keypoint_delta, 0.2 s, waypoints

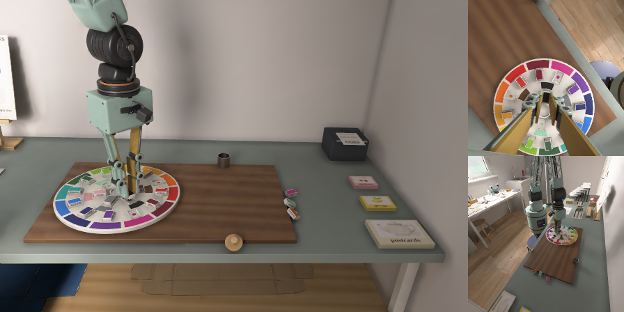R -237 500 814, 0 100 0, -67 0 -74, 18. Base. Camera 566, 2 45 89, 100 -5 0

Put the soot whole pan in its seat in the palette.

R501504501496500495503500504 B500500500
